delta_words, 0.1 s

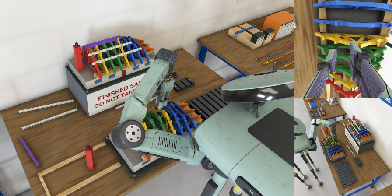R 123 843 884, 0 100 0, 61 0 -80, 24. Base. Camera 1062, 5 68 73, 100 -7 0

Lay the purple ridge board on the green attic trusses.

R right 0 tipaway 0 B515532510
